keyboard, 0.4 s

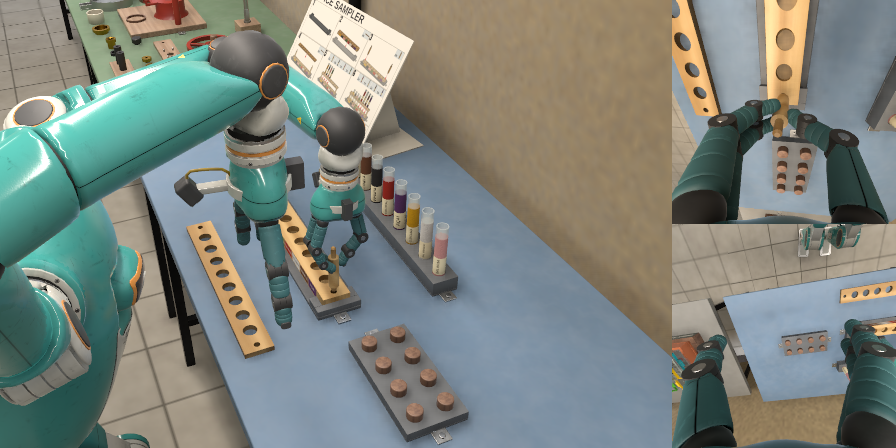R -83 512 628, 0 100 0, -30 0 95, 126, tips 0 -75 146, 12 74 147, -12 74 147. L -10 759 955, -5 100 -5, 92 6 39, 6, tips 0 11 144, 12 -12 146, -12 -12 146. Base. Camera 856, -1 58 81, 100 1 0

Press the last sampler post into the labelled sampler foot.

L> f16 x6
